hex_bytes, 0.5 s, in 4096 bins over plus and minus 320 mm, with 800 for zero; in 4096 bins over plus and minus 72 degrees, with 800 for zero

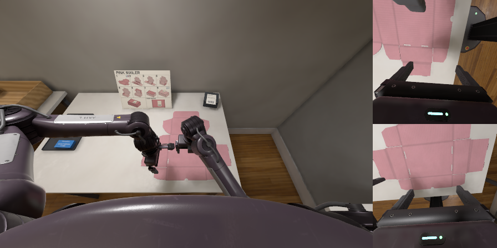R 22 574 247, 0 100 0, 100 0 0, 110. L -145 621 218, 3 100 1, -2 1 -100, 110. Base. Head 0 54. Camera 791, 0 81 58, 100 0 0

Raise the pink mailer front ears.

8008008008008008000007D48217FB7E47DD7D9000800800800800800
